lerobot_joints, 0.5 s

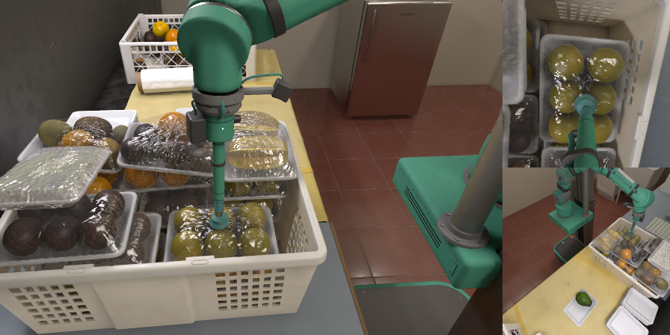R joints -100 25 17 69 -15 77 -30, -85 622 176, -11 4 -99, -96 -28 9, 40. Torso joints 531. Camera -516 597 623, 79 -5 -61, -6 -100 0
{"j1.pos": -100.4, "j2.pos": 24.9, "j3.pos": 17.3, "j4.pos": 69.0, "j5.pos": -15.5, "j6.pos": 77.0, "j7.pos": -29.9, "grip.pos": 100, "t1.pos": 531.0}

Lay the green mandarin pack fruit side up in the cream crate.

{"j1.pos": -100.9, "j2.pos": 12.8, "j3.pos": 18.7, "j4.pos": 76.6, "j5.pos": -14.3, "j6.pos": 69.7, "j7.pos": -26.5, "grip.pos": 100, "t1.pos": 531.0}
